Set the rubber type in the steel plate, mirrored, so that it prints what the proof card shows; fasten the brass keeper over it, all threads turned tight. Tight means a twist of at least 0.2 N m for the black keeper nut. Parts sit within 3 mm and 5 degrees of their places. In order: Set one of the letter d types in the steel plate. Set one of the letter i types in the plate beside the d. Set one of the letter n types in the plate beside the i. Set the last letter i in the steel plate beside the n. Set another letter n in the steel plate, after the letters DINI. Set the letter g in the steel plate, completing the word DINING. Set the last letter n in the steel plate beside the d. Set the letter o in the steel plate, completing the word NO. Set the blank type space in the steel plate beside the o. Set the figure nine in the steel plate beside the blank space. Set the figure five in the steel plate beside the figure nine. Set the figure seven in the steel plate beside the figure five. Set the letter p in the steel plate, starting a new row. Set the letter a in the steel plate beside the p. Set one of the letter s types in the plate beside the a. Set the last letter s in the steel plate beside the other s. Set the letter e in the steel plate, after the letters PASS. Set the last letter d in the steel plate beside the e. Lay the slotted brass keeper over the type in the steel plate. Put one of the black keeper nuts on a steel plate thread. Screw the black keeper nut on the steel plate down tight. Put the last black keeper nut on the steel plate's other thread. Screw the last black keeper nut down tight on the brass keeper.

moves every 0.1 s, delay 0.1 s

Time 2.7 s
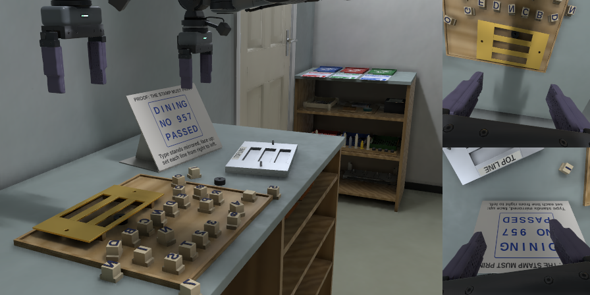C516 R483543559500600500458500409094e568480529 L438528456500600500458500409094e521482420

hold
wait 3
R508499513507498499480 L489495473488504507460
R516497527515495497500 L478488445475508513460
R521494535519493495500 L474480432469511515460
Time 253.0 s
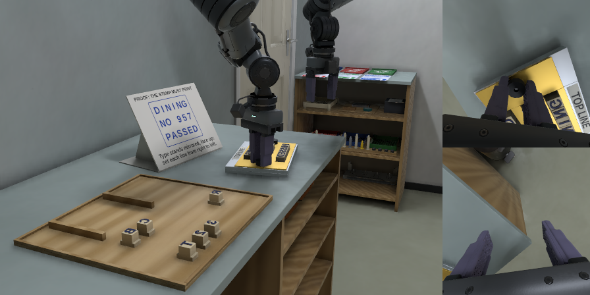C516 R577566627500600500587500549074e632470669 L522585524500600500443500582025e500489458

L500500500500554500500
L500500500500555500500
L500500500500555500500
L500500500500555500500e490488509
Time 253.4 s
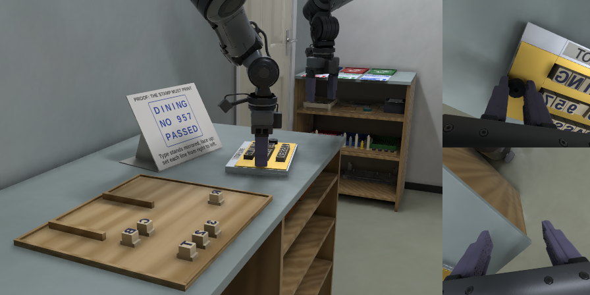C516 R577566627500600500587500549074e632470669 L522585524500600500516500599025e496486460

L500500500500556500500
L500500500500553500500
L500500499500540500500
L500500499500526500500
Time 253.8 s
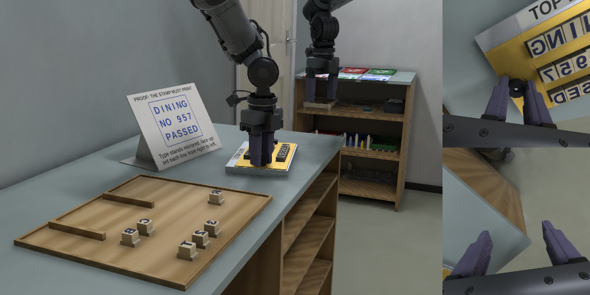C516 R577566627500600500587500549074e632470669 L522585524500600500583500555025e492481464

L500500499500519500500
L500500500500518500500
L500500499500518500500
L500500499500521500500e496493506
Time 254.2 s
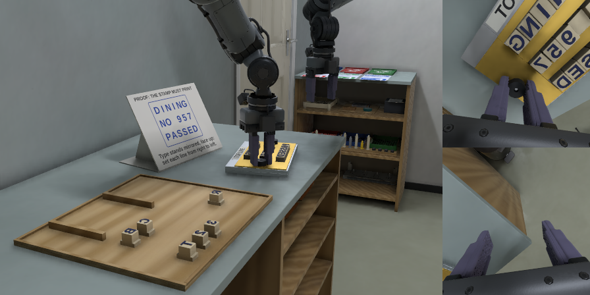C516 R577566627500600500587500549074e632470669 L522585524500600500597500523025e491479466

L500500499500534500500
L500500500500545500500
L500500499500538500500
L500500499500526500500
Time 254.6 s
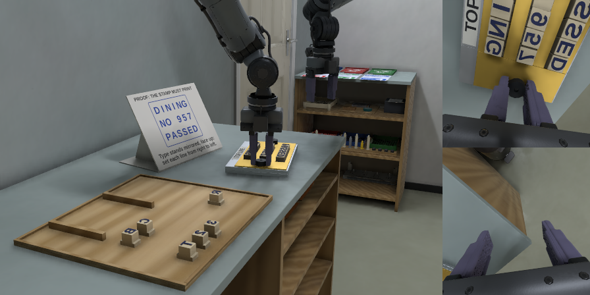C516 R577566627500600500587500549074e632470669 L522585524500600500597500474025e489475469

L500500499500520500500
L500500499500518500500
L500500499500518500500
L500500499500521500500
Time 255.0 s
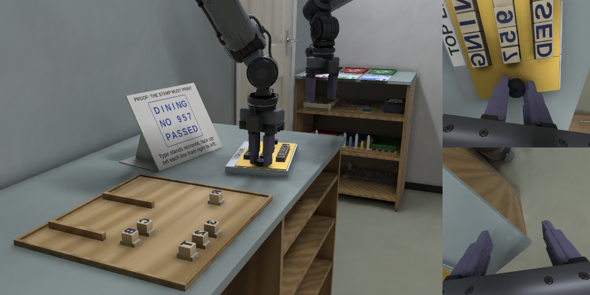C516 R577566627500600500587500549074e632470669 L522585524500600500582500443025e488473471

L500500500500534500500
L500500500500543500510
L500500499500530500507
L500500499500511500500
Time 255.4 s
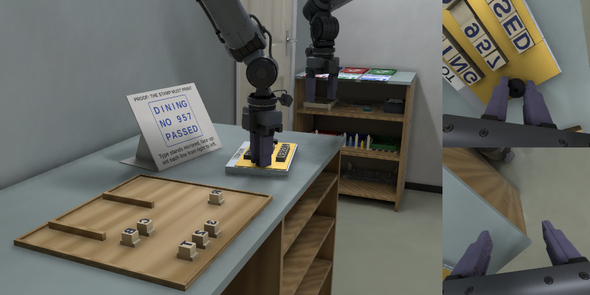C516 R577566627500600500587500549074e631470669 L522585524500600501546500411025e486470475

hold
hold
L499500501
hold
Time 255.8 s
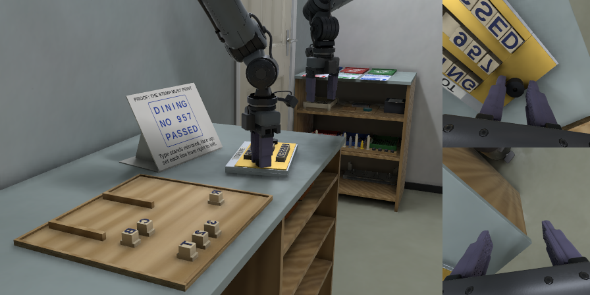C516 R577566627500600500587500549074e631470669 L522585523500600500537500407032e486469475

hold
hold
L500500500500477500500e502504499
L500500500499453500500
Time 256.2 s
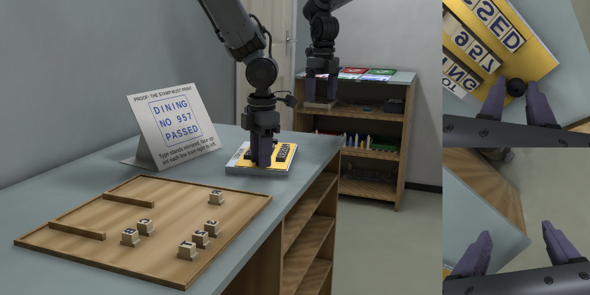C516 R577566627500600500587500549074e632470669 L522585524500600501542500409032e486469475

L501500500500445500500
L501500500500445500500
L500500499500444500500
L499500500500444500500
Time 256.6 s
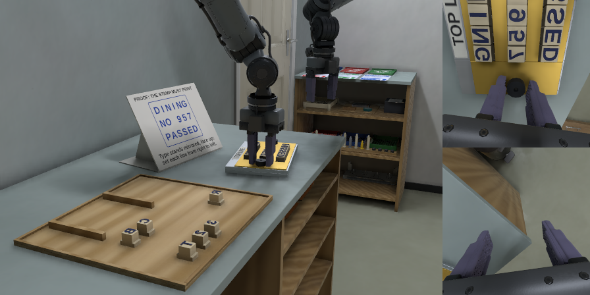C516 R577566627500600500587500549074e632470669 L522585524500600500595500469032e488474470

L500500500500445500500
L501500500500445500500
L500501500500444500500
L500501500500444500500e507510493
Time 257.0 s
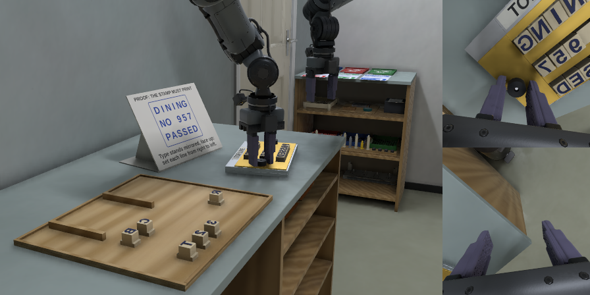C516 R577566627500600500587500549074e632470669 L522585524500600500586500550032e492480464

L500500500500444500500
L499499500500445500500
L500500500500445500500
L500501500500444500500
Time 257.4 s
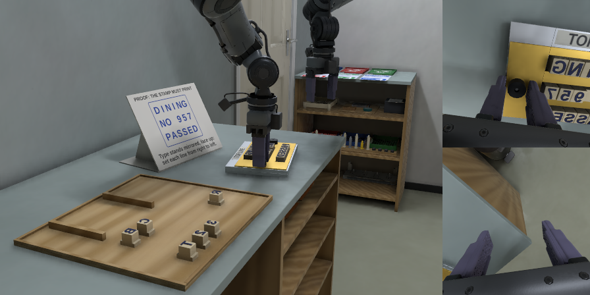C516 R577566627500600500587500549074e632470669 L522585524500600500520500598032e495485460

L500500500499444500500
L500500500499445500500e507508496
L500500501500445500500
L500500500500444500500
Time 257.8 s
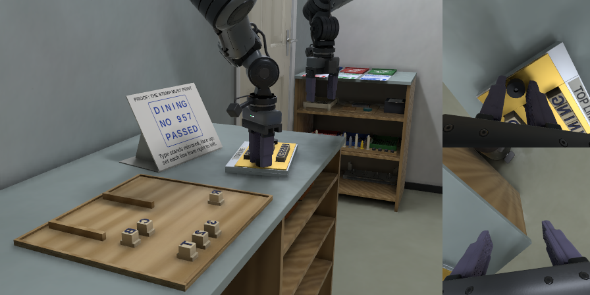C516 R577566627500600500587500549074e632470669 L522585524500600500440500580032e499489458

L501500499500444500500
L500500500500445500500
L500500501500445500500e508508496
L500500500500444500500
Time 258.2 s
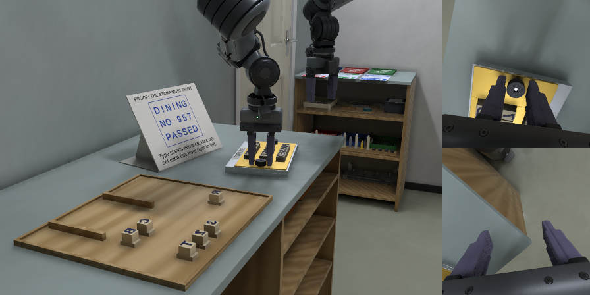C516 R577566627500600500587500549074e632470669 L522585524500600500400500508032e504494455

L500500500500444500500
L500500500500444500500
L500500500500445500500
L500500500500449500483e507507498
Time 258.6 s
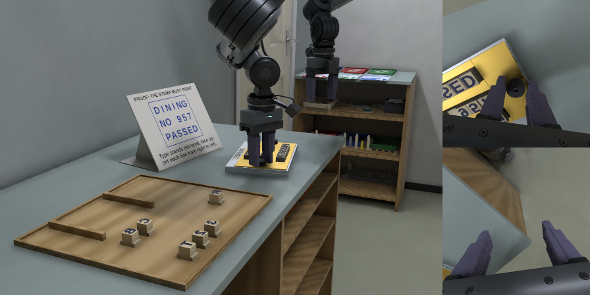C516 R577566627500600500587500549074e632470669 L522585524500600500428500431032e508498453

L500501500500468500500
L500500501500488500500
L500500500
hold
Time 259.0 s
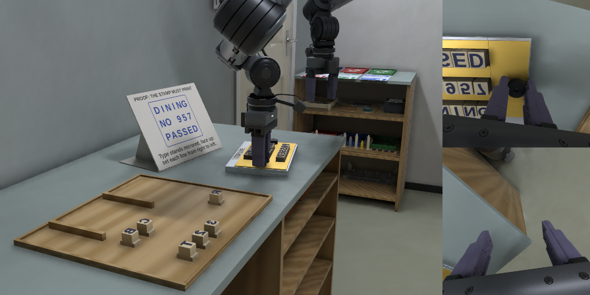C516 R577566627500600500587500549074e632470669 L522585524500600500460500408025e510500452

hold
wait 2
L500500500500524500500
L500500500500547500500
L500500500500555500500
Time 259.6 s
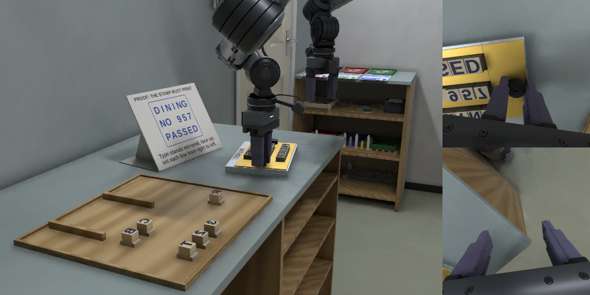C516 R577566627500600500587500549074e632470669 L522585524500600500439500421025e510499453

L500500499500555500500
L500500499500556500500e488489505
L500500499500556500500
L500500499500555500500
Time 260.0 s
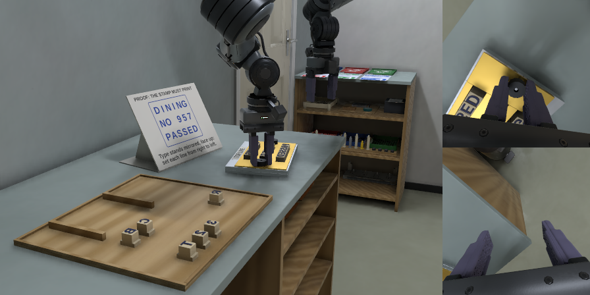C516 R577566627500600500587500549074e632470669 L522585524501600500400500493025e505495454

L500500499500555500500
L500500499500556500500
L500500499500556500500e489489506
L499500499500556500500
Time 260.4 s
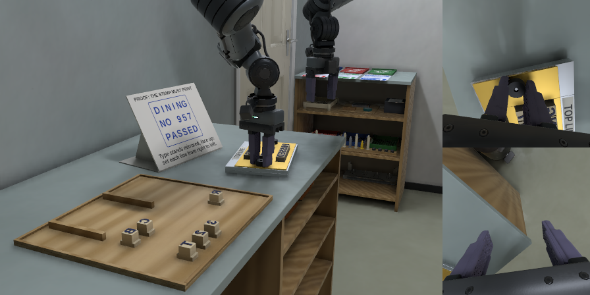C516 R577566627500600500587500549074e632470669 L522585524500600500428500569025e502492456

L499500500500556500500
L499500500500555501500
L499500500500555501500
L499500500500556500500e490487508
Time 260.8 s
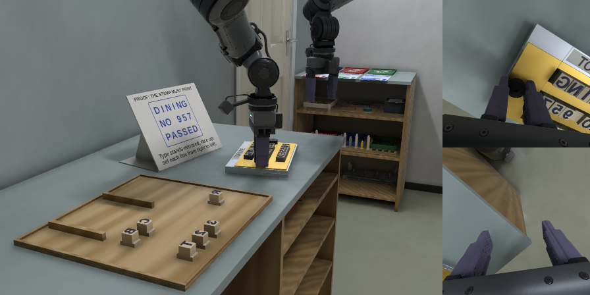C516 R577566627500600500587500549074e632470669 L522585524500600500504500600025e497487460

L499500500500556500500
L500500500500555500500
L500500500500555500500
L500500500501556500500
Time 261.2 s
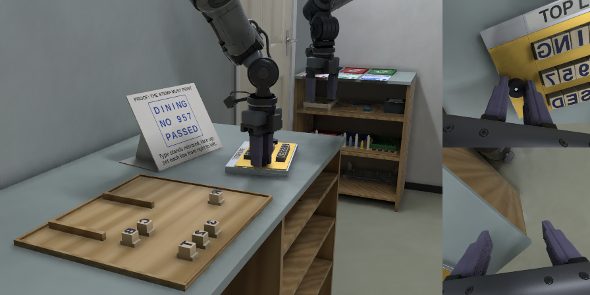C516 R577566627500600500587500549074e632470669 L522585524500600500577500564025e494482463

L500500500501556500500e491486511
L500500500500555500500
L500500500500556500500
L500500500500556500500
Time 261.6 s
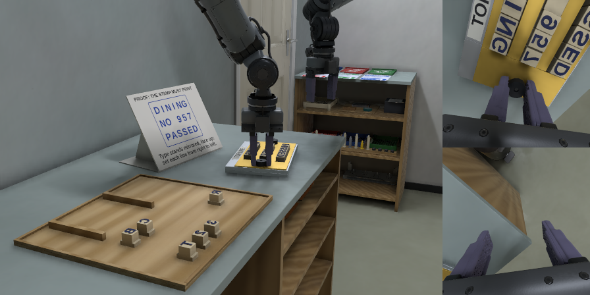C516 R577566627500600500587500549074e632470669 L522585524500600500599500485025e490477468

L500500500500555500500
L500500500500555500500
L500500500500552500510
L500500500500533500507
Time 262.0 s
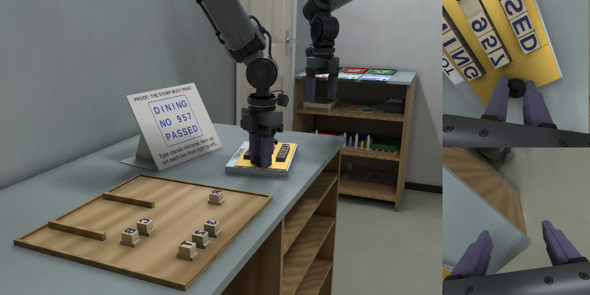C516 R577566627500600500587500549074e631470669 L522585524500600500555500417025e487471473

hold
hold
hold
hold
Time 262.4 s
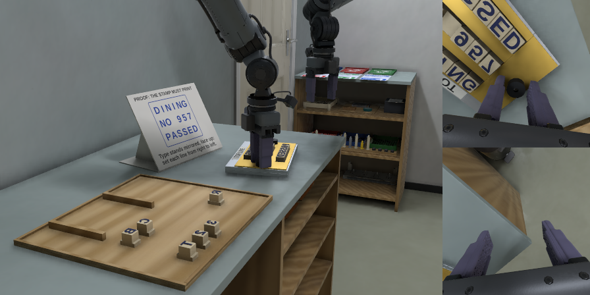C516 R577566627500600500587500549074e631470669 L522585524500600500538500408032e486469476

hold
hold
L500500500500477500500
L500500500500454500500e504509490
L500500499500446500500
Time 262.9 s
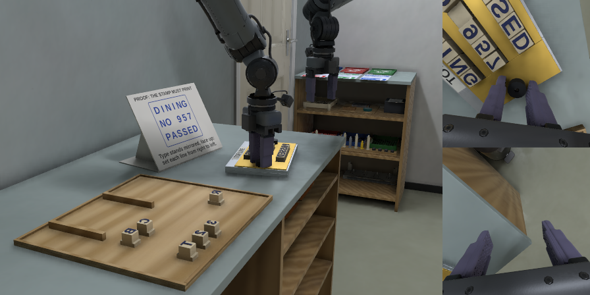C516 R577566627500600500587500549074e632470669 L522585524500600500559500419032e486471475

L500500500500446500500
L500500499500446500500
L500500500500446500500
L500500500500446500500
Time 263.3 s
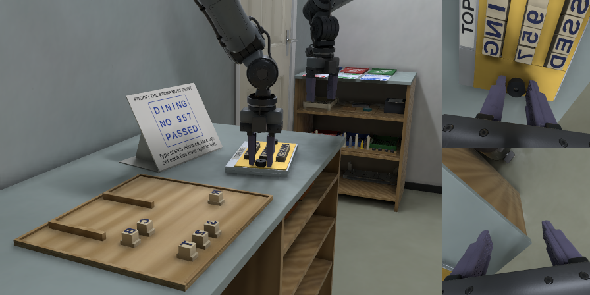C516 R577566627500600500587500549074e632470669 L522585524500600500599500489032e489476469

L500500500500445500500
L500500500500445500500
L500500500500446500500e507510494
L500500500500446500500
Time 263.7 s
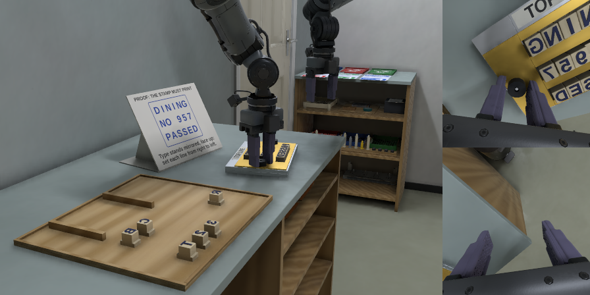C516 R577566627500600500587500549074e632470669 L522585524500600500576500565032e493481463

L500500500500445500500
L500501500500445500500
L500501500500446500500
L500500500500446500500
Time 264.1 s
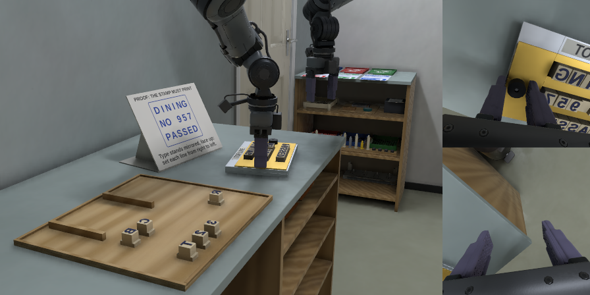C516 R577566627500600500587500549074e632470669 L522585524500600500503500600032e497486460

L500500500500445500500e507508496
L500500500500445500500
L500500501500446500500
L501500500500446499500
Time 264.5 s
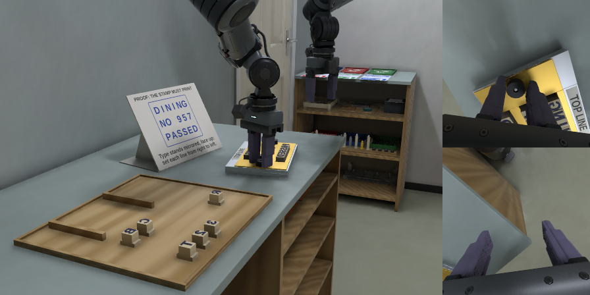C516 R577566627500600500587500549074e632470669 L522585524500600500428500570032e500490457

L500500500500445499500
L500500499500445500500
L500500500500449500500
L500500500500469500500
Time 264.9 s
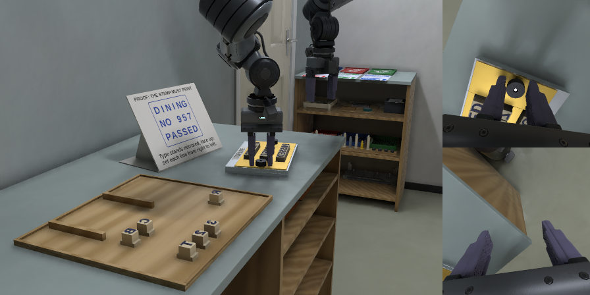C516 R577566627500600500587500549074e632470669 L522585523500600500400500495032e505495454

L500500501
L500500501500499500500
L500500500500500500483
hold
hold
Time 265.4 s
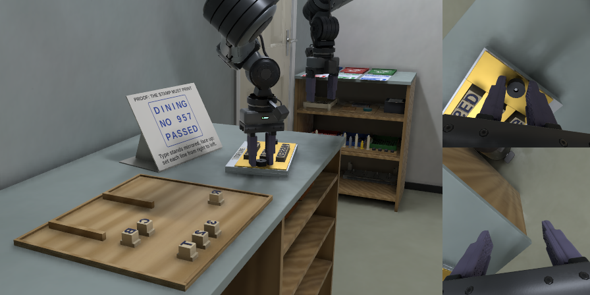C516 R577566627500600500587500549074e632470669 L522585524500600500403500477032e506496454

hold
hold
hold
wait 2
L499500500500523500500e493493504
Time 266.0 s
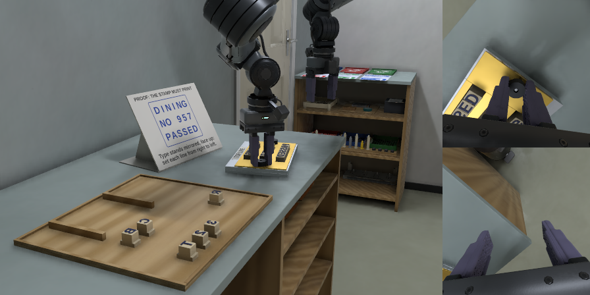C516 R577566627500600500587500549074e632470669 L522585524500600500403500477023e506496454

L499500500500546500500
L500500500500554500500
L500500500500555500500
L500500500500555500500
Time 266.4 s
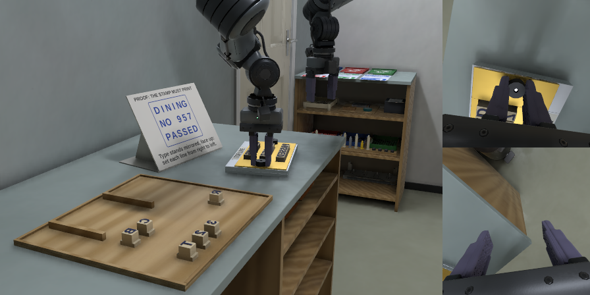C516 R577566627500600500587500549074e632470669 L522585524500600500405500531023e503493455

L500500500500555500500
L500500500500555500500e489489508
L500500500500552500500
L500500500500540500500
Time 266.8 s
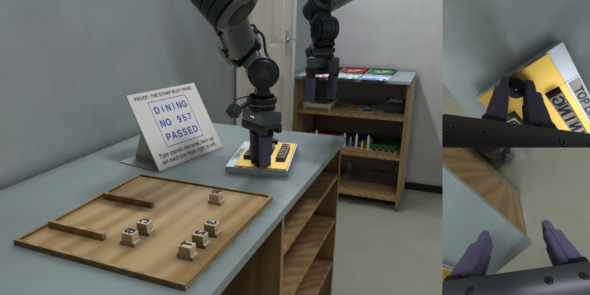C516 R577566627500600500587500549074e632470669 L522585524500600500459500591023e499489458

L500500500500526500500
L500500500500519500500
L500500500500518500500
L500500500500518500500
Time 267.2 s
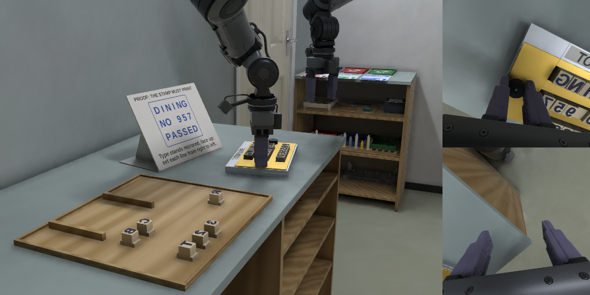C516 R577566627500600500587500549074e632470669 L522585524500600500504500600023e497487460

L500500500500518500500
L500500499500518500500
L500500499500518500500
L500500499500518500500
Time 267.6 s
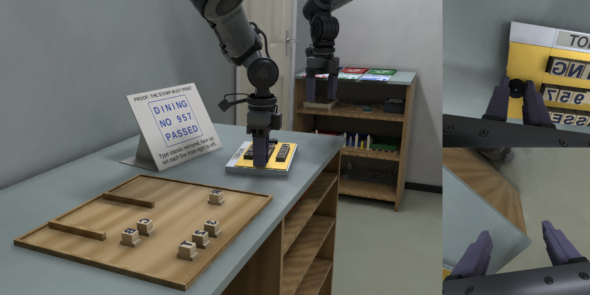C516 R577566627500600500587500549074e632470669 L522585524500600500532500595023e496485461

L500500499500518500500e496494503
L500500499500518500500
L500500499500521500500
L500500499500534500500
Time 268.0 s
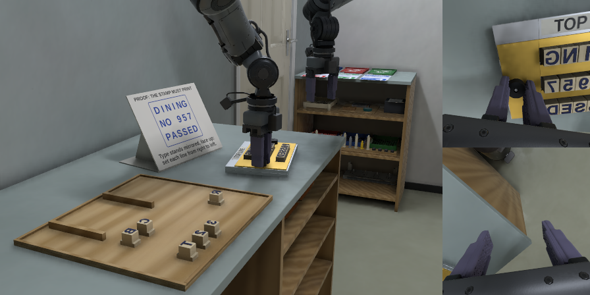C516 R577566627500600500587500549074e632470669 L522585524500600500557500582023e494483462

L500500499500547500500
L500500499500553500500
L500500499500555500500e490486511
L500500499500555500500
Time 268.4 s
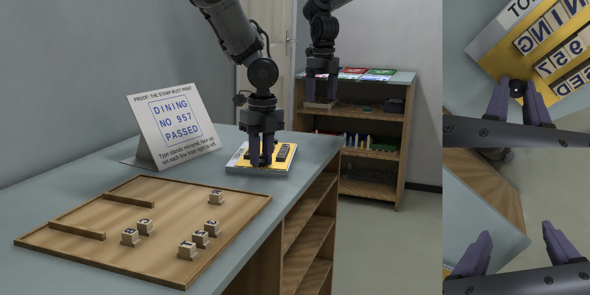C516 R577566627500600500587500549074e632470669 L522585524500600500595500532023e492480465

L500500499500552500500
L500500500500486500500
hold
hold
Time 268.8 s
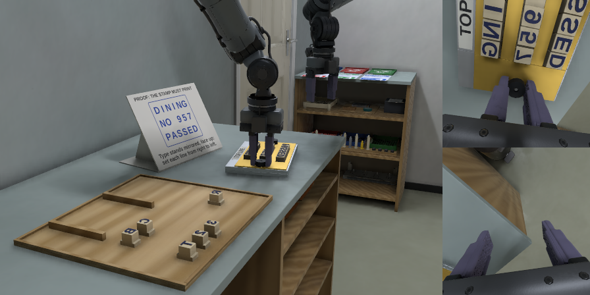C516 R577566627499600500587500549074e632470669 L522585524500600500600500490024e490477468

hold
L500500500
L500500500500502500500
L500500500500507500500
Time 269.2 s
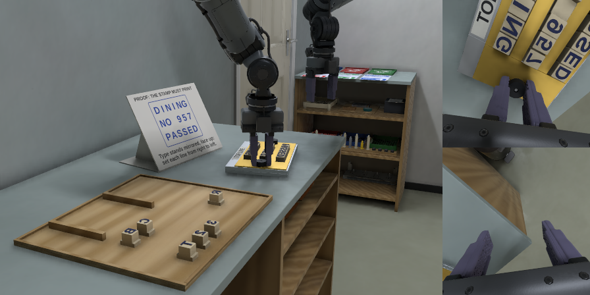C516 R577566627500600500587500549074e631470669 L522585524500600500600500504023e490478467

L500500500500513500500
L500500500500516500500
L500500500500514500500
L500500500500508500500
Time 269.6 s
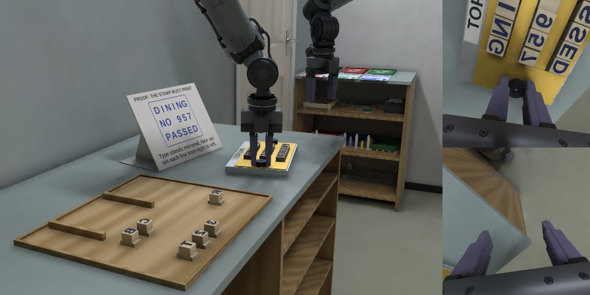C516 R577566627500600500587500549074e631470669 L522586524500600500599500487023e490477468

L500500500500504500500
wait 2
L500500500500502500510
L500500500500501500509
hold
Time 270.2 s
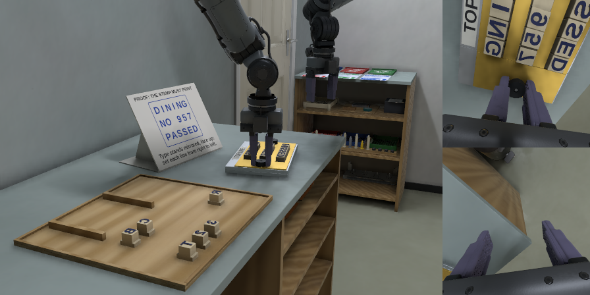C516 R577566627500600500587500549074e631470669 L522586524500600500599500483023e490477468

hold
hold
L500500500500501500500
L500497500
